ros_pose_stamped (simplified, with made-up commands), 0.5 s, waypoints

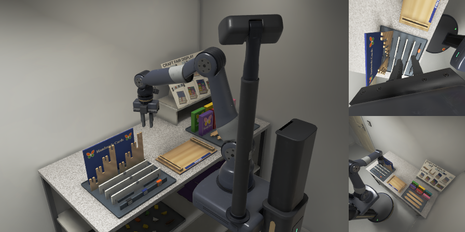R 494 110 1093, 0 0 -100, -84 -54 0, 26. Base. Camera -537 931 1821, 64 -62 -46, -70 -71 -2
pose: {position: {x: 0.4936, y: 0.1097, z: 1.0934}, orientation: {x: 0.877, y: -0.480, z: -0.002, w: 0.000}}
gripper: {position: 0.0258}
base: {forward: 0.0000, left: 0.0000, turn_left: 0.000}

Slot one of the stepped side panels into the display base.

pose: {position: {x: 0.5964, y: 0.0868, z: 1.0449}, orientation: {x: 0.707, y: -0.707, z: -0.002, w: 0.001}}
base: {forward: 0.0000, left: 0.0000, turn_left: -0.001}
